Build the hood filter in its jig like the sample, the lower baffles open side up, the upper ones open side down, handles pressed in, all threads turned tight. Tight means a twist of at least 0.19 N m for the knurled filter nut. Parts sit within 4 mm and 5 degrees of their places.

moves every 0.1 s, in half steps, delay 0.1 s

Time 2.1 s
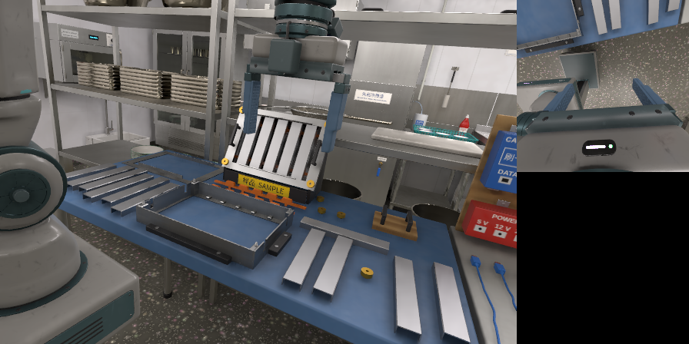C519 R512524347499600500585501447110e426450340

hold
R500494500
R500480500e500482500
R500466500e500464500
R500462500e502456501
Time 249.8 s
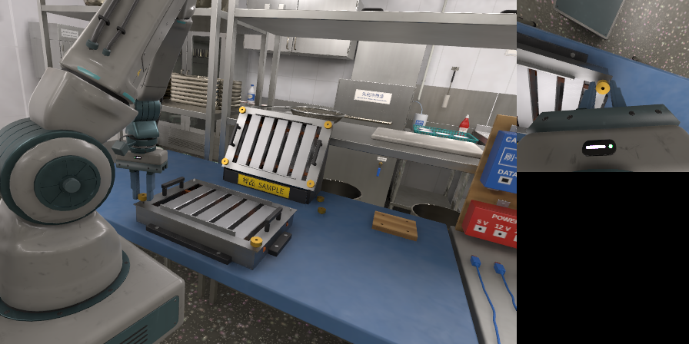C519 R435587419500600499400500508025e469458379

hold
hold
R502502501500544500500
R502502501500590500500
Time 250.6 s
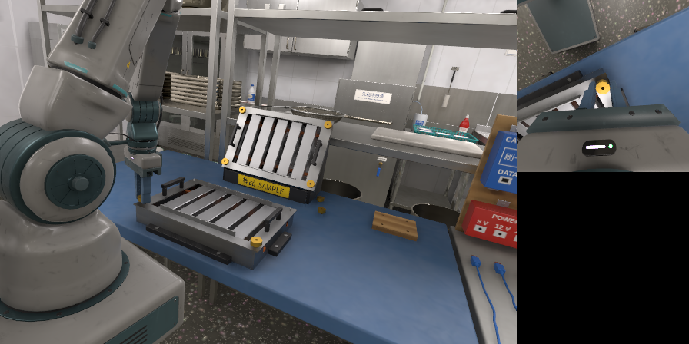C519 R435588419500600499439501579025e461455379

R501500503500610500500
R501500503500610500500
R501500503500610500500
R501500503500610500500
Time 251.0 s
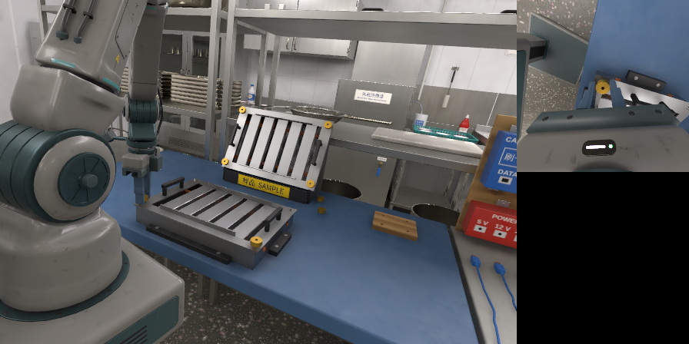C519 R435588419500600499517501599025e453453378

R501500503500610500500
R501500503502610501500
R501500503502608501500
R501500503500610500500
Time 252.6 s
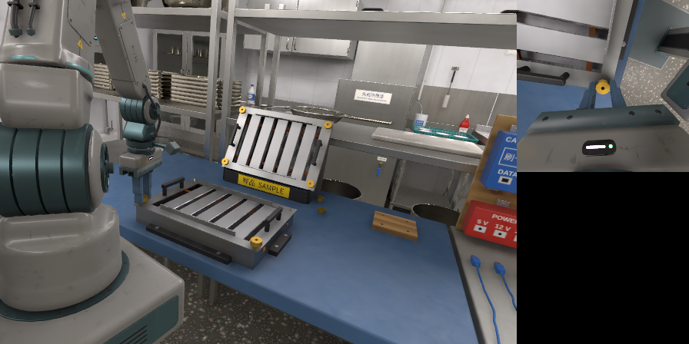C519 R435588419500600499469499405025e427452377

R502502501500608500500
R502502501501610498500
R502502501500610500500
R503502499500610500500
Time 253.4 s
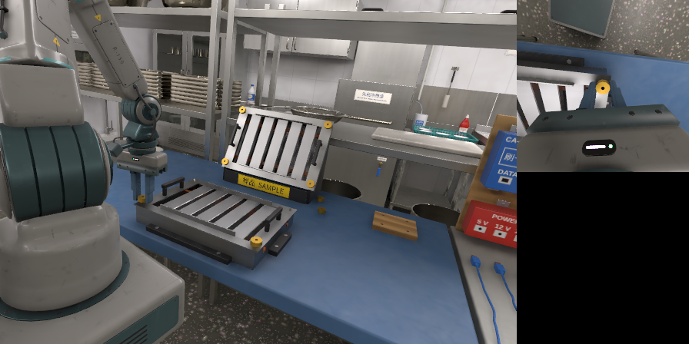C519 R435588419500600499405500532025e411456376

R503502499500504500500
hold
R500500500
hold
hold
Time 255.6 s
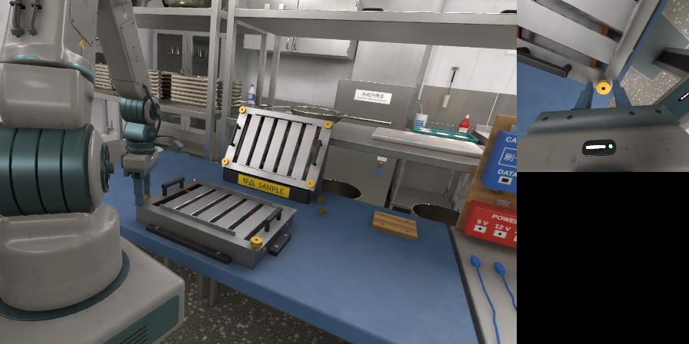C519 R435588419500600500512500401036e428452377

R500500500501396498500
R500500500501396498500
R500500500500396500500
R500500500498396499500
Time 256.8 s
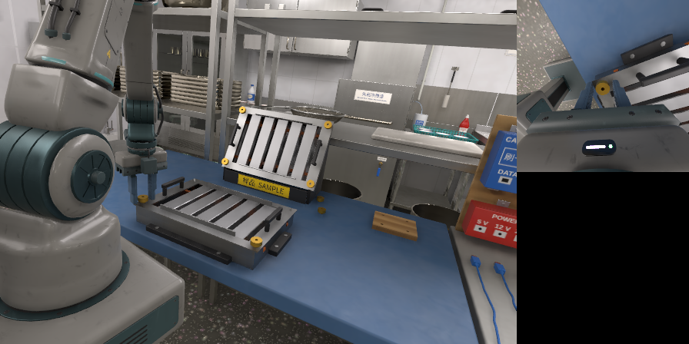C519 R435588419499600499562501578036e447452378

R500500500501396498500
R500500500500398500500
R500500500500398500500
R501500498500396500500
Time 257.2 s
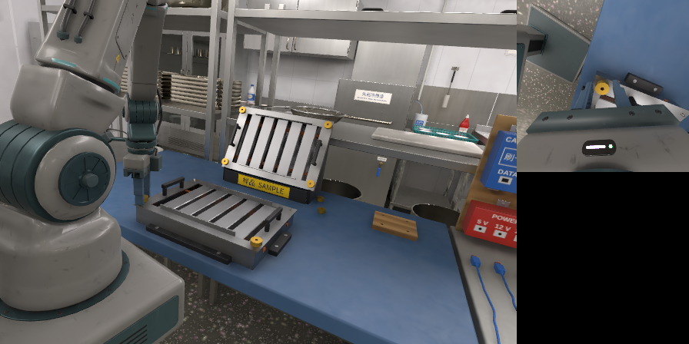C519 R435588419500600499489501599036e454454379

R501500498500398500500
R500500500500432500500
R499500502500474500500
hold
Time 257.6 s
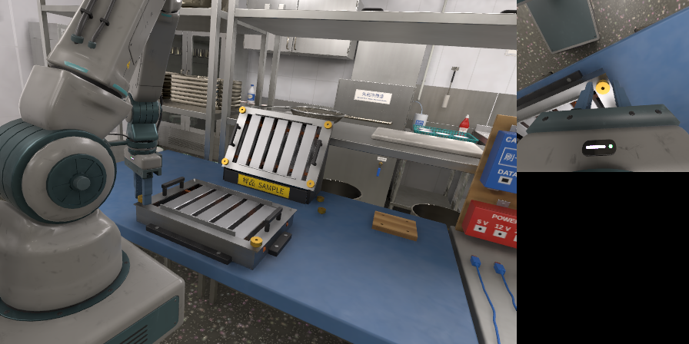C519 R435588419500600499429501570036e461455379

R500500500500500500464
hold
hold
R500500500
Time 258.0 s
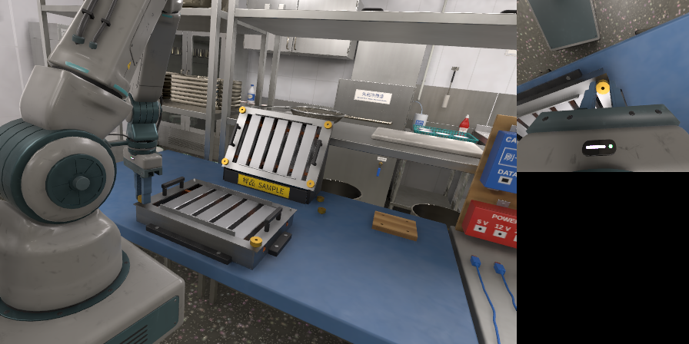C519 R435588419500600499427501568023e461456379

hold
hold
R500500500500544500500
R500500500500588500500
R500500500500604500500
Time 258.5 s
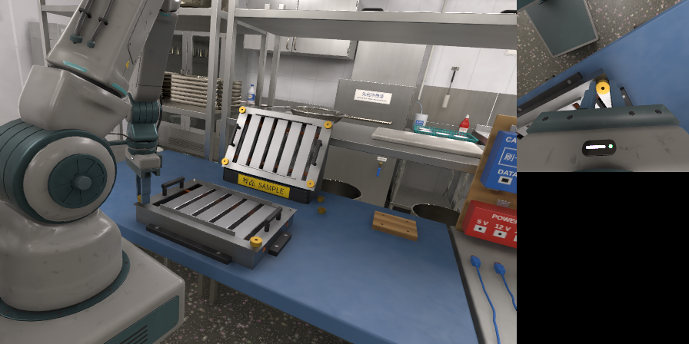C519 R435588419500600499444501583023e460455379

R500500500500604500500
R500500500500604500500
R499500502500604500500
R499500502502604501500
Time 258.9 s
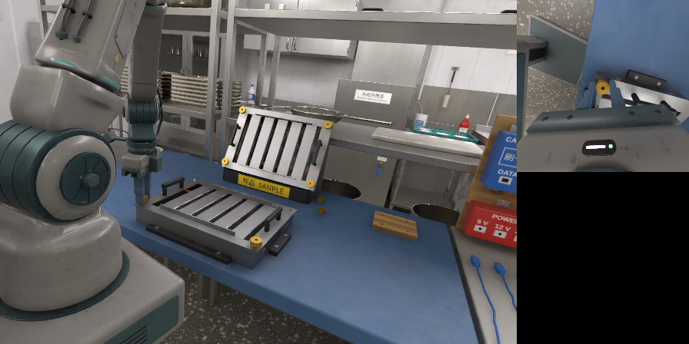C519 R435588419500600499519501598023e452453379

R499500502502604501500
R499500502500604500500
R499500502500602500500
R499500502502602501500
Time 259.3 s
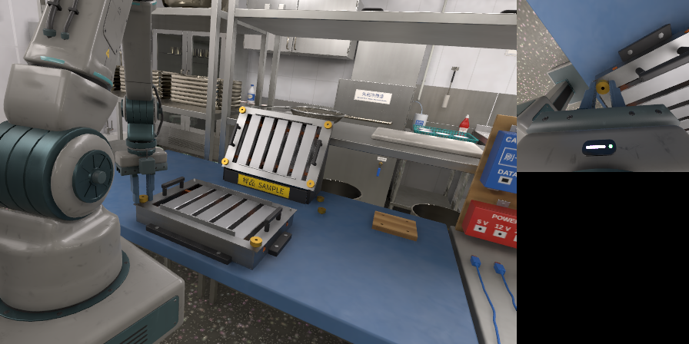C519 R435588419500600499583500556023e446452378

R501500503502604501500
R501500503502604501500
R501500503502604501500
R501500503502604501500
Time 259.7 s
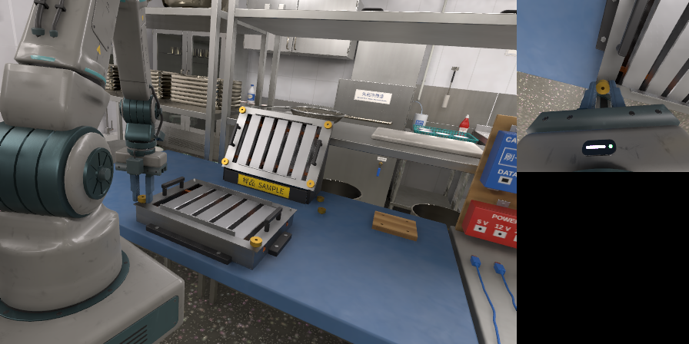C519 R435588419500600500598500481023e439452378

R501500503502604501500
R501500503502604501500
R502500501501604503500
R502500501501604503500
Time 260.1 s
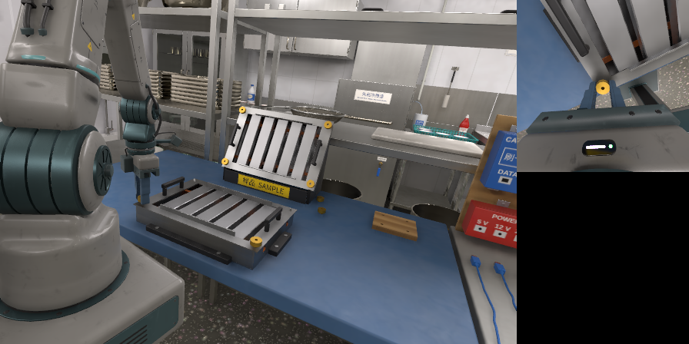C519 R435588419501600500556500417023e433452377

R502502501500604500500
R502502501500604500500
R502502501500604500500e463506499
R502502501500604500500
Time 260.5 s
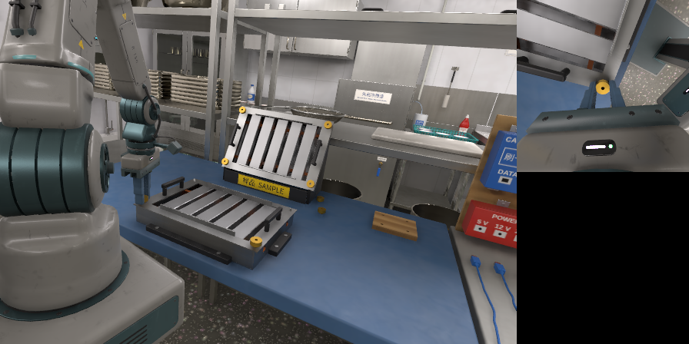C519 R435588419500600499481499402023e427452377

R503502499500604500500
R503502499500604500500
R503502499500604500500
R503502499500604500500
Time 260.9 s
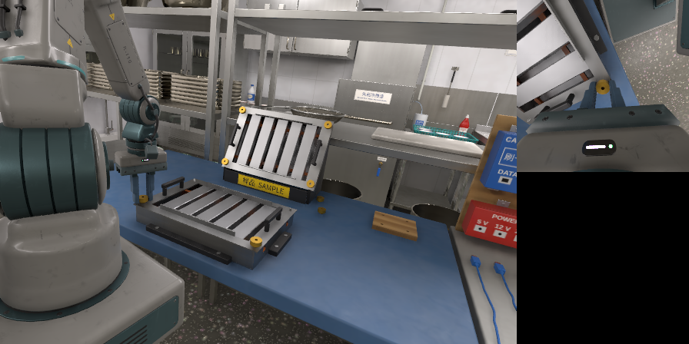C519 R435588419500600499417500444023e420454377

R503502499500604500500
R501502498500604500500
R501502498500596500500
R501502498500560500500
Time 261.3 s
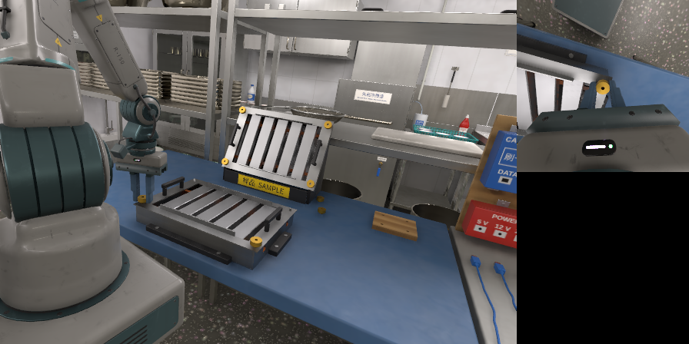C519 R435588419500600500402500518023e412456377

hold
hold
hold
R501502498500500500513
hold
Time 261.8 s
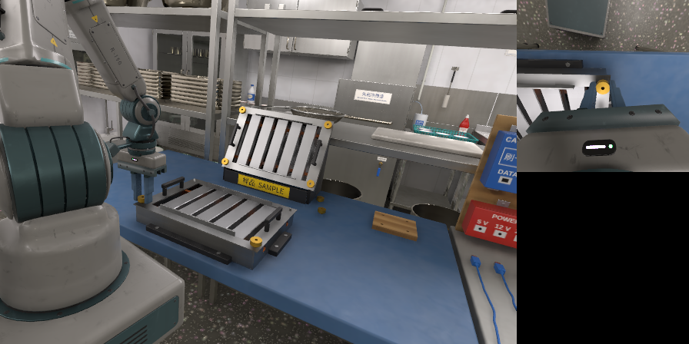C519 R435588419500600500406500535023e409457377

hold
hold
R500500500500474500500
R500500500498430499500
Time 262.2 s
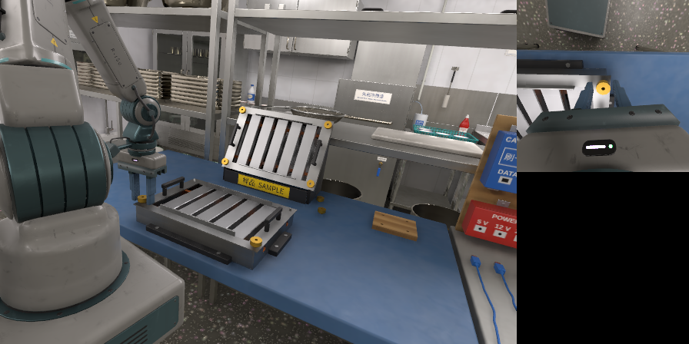C519 R435589419500600500407500536036e409457377

R502498501500400500500
R500498500500392500500
R500500500500390500500
R500500500500390500500
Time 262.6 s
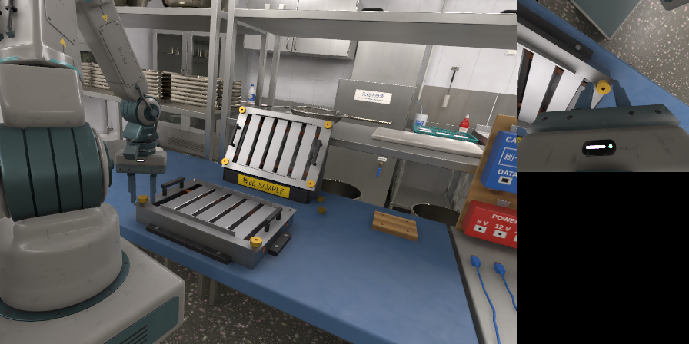C519 R435589419500600499404500472036e416455377

R502500501500390500500
R500498500500390500500
R500500500500390500500
R500500500500390500500
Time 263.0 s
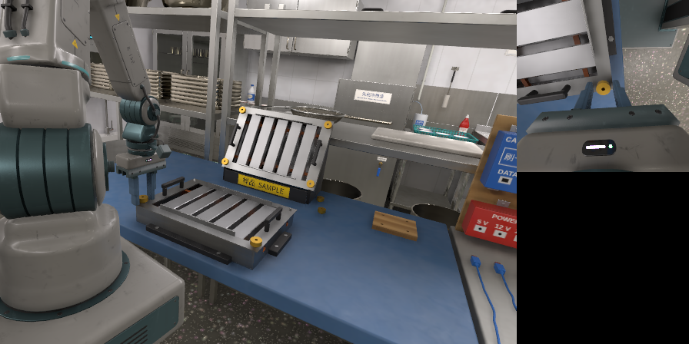C519 R435589419500600500456500410036e423453377

R500500500500390500500
R500500500500390500500
R500500500500390500500
R500498500500390500500
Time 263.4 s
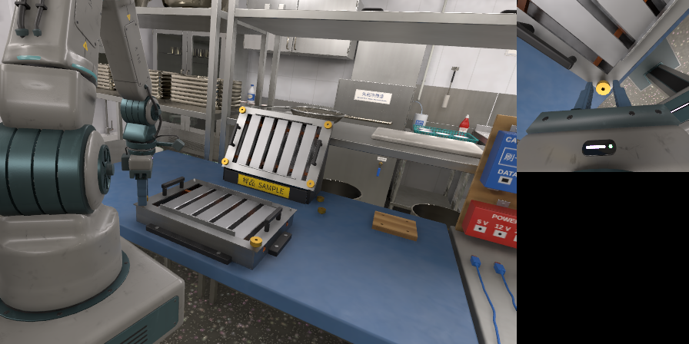C519 R435589419500600500537500407036e431452378

R500498500501390498500
R500500500501390498500
R500500500500392500500
R501500498498392499500
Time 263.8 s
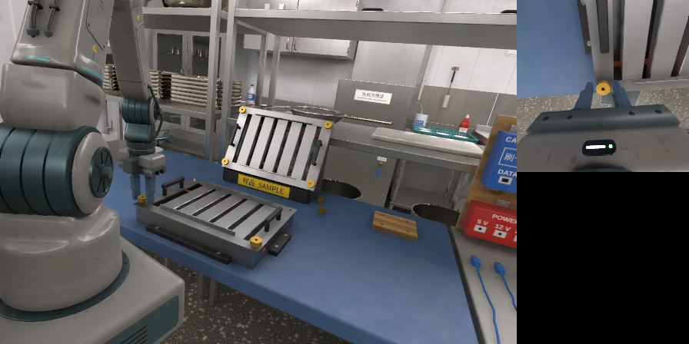C519 R435589419500600500594500466036e437452378

R501500498498390499500
R498500499500390500500
R500500500500390500500
R500500500500390500500
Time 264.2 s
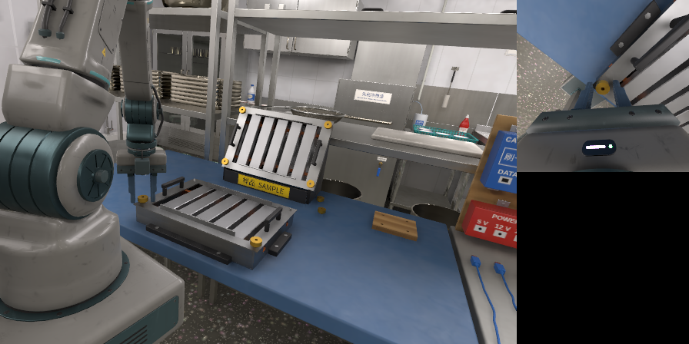C519 R435589419500600500589500546036e444452378

R500500500500390500500
R500500500500390500500
R500500500501390498500
R500500500501392498500
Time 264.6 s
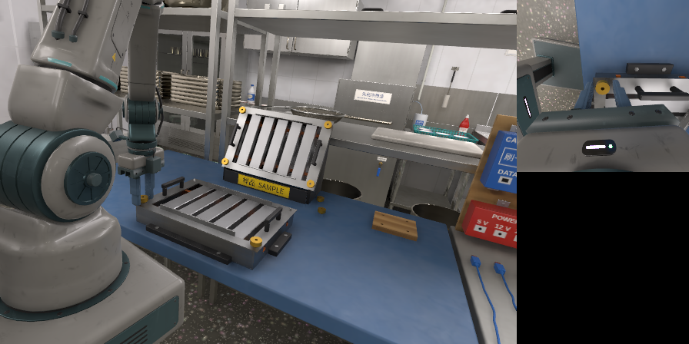C519 R435589419500600499526501597036e451453379

R500500500500392500500
R501500498500390500500
R500500500500390500500e533508503
R500500500500390500500
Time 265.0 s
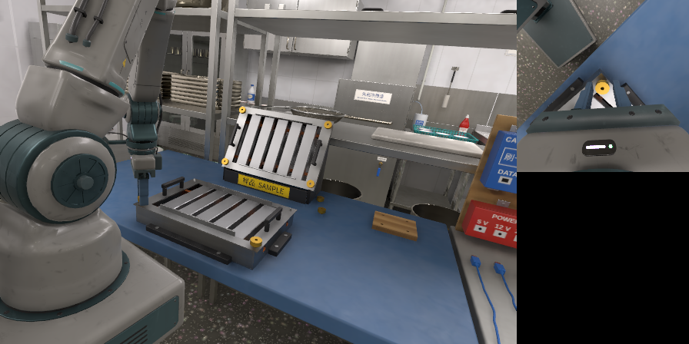C519 R435588419500600499446500584036e459455379

R500500500500390500500
R501500498500390500500
R500500500500390500500
R500502500500390500500
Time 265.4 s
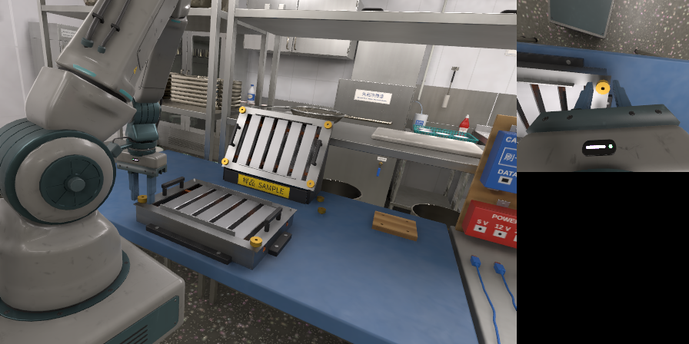C519 R435588419500600499401500517036e467458380

R500500500500416500500
R500500500500460500500
hold
hold
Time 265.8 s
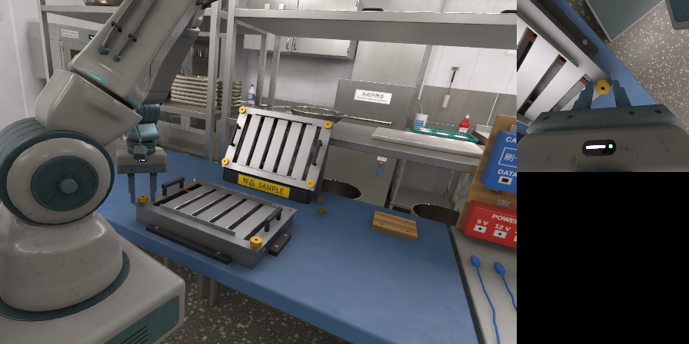C519 R435589419500600499409500459036e475461381

R501500498500500500464
hold
hold
hold
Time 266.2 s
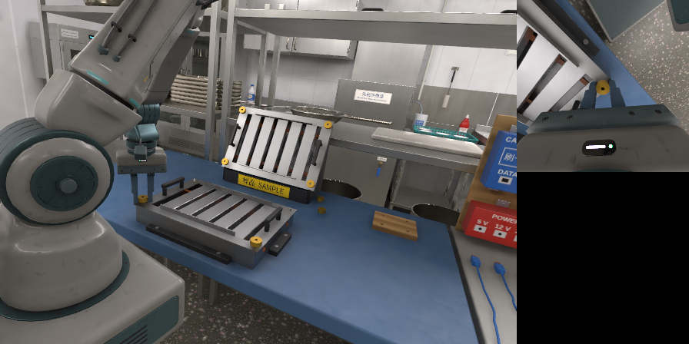C519 R435589419500600499409500458023e475461381

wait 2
R500500500500546500500
R500500500500592500500
R500500500500610500500
R500500500500612500500
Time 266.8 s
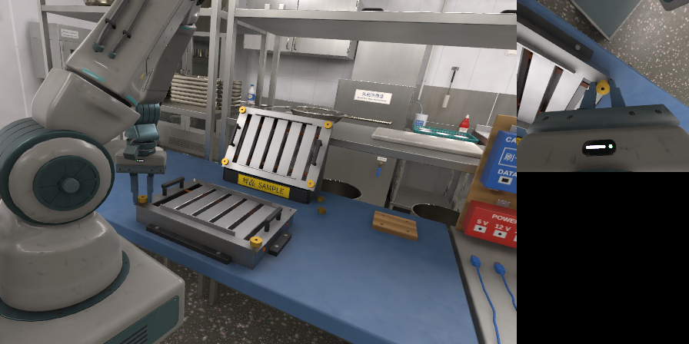C519 R435589419500600499400500491023e471459381

R500500500500610500500
R500500500500610500500
R500500500500610500500
R500500500500610500500
